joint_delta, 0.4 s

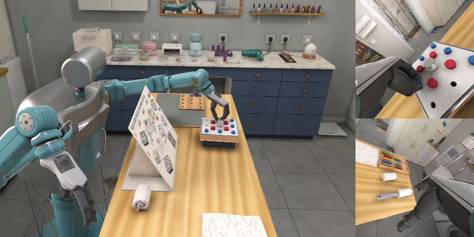R joints 145 84 -82 95 -106 105 -148, 463 -554 1072, 0 0 -100, 87 -50 0, 96, tips 15 -12 123, 21 106 124, 4 106 125. L joints 100 51 -64 85 64 -77 31, 681 334 918, 2 -1 -100, -100 -3 -2, 7, tips 18 -36 123, 24 -58 125, 5 -59 125. Torso joints 135. Base. Camera 836 -1047 1588, -23 87 -44, 97 26 1

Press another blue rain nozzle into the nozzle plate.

R501499501499500501500500 L506494501494505486491503t500501500i500498500m500499500 B500500500
